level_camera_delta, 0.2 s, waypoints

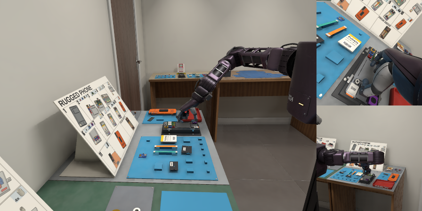R 121 369 804, 1 99 -15, -100 2 8, 22, tips 14 15 90, 13 63 91, 6 37 62, -8 34 56, -18 33 50. Base. Camera 411, -1 32 95, 100 4 0

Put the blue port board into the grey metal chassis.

R460500460504500499501t500500500i500500500m500500500r500500500l500500500 B500500500
